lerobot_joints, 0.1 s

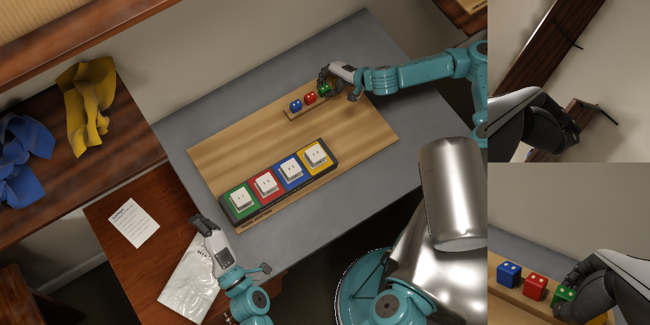R joints 54 64 -52 123 30 -68 93, 552 -276 904, 29 31 -90, 87 -47 12, 20, tips 15 28 125, 21 63 126, 4 63 125. L joints 59 87 -51 126 134 24 -57, 565 302 1143, 89 -25 -37, -32 23 -92, 0, tips 14 -41 123, 22 -50 126, 4 -50 125. Torso joints 245. Base. Camera 214 528 2421, 25 -29 -92, -83 -56 -4
{"right_j1.pos": 54.1, "right_j2.pos": 63.7, "right_j3.pos": -52.1, "right_j4.pos": 122.9, "right_j5.pos": 29.5, "right_j6.pos": -68.1, "right_j7.pos": 93.5, "right_grip.pos": 20, "right_thumb_x.pos": 15.0, "right_thumb_y.pos": 28.4, "right_thumb_z.pos": 125.1, "right_index_x.pos": 21.1, "right_index_y.pos": 62.7, "right_index_z.pos": 125.7, "right_middle_x.pos": 4.3, "right_middle_y.pos": 63.4, "right_middle_z.pos": 125.4, "left_j1.pos": 58.6, "left_j2.pos": 86.6, "left_j3.pos": -51.2, "left_j4.pos": 125.9, "left_j5.pos": 133.8, "left_j6.pos": 23.7, "left_j7.pos": -56.9, "left_grip.pos": 0, "left_thumb_x.pos": 13.7, "left_thumb_y.pos": -41.2, "left_thumb_z.pos": 123.3, "left_index_x.pos": 21.6, "left_index_y.pos": -50.0, "left_index_z.pos": 125.6, "left_middle_x.pos": 4.2, "left_middle_y.pos": -50.0, "left_middle_z.pos": 125.3, "t1.pos": 244.6, "forward.pos": 0.0, "left.pos": 0.0, "turn_left.pos": 0.0}

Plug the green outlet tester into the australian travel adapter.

{"right_j1.pos": 54.1, "right_j2.pos": 63.7, "right_j3.pos": -52.2, "right_j4.pos": 122.9, "right_j5.pos": 29.5, "right_j6.pos": -68.1, "right_j7.pos": 93.5, "right_grip.pos": 3, "right_thumb_x.pos": 17.0, "right_thumb_y.pos": 48.1, "right_thumb_z.pos": 119.0, "right_index_x.pos": 20.6, "right_index_y.pos": 51.1, "right_index_z.pos": 122.2, "right_middle_x.pos": 4.3, "right_middle_y.pos": 58.3, "right_middle_z.pos": 123.4, "left_j1.pos": 58.6, "left_j2.pos": 86.6, "left_j3.pos": -51.2, "left_j4.pos": 125.9, "left_j5.pos": 133.8, "left_j6.pos": 23.7, "left_j7.pos": -56.9, "left_grip.pos": 0, "left_thumb_x.pos": 14.8, "left_thumb_y.pos": -43.4, "left_thumb_z.pos": 123.4, "left_index_x.pos": 21.6, "left_index_y.pos": -48.2, "left_index_z.pos": 124.5, "left_middle_x.pos": 4.4, "left_middle_y.pos": -49.6, "left_middle_z.pos": 125.1, "t1.pos": 244.6, "forward.pos": 0.0, "left.pos": 0.1, "turn_left.pos": 0.0}
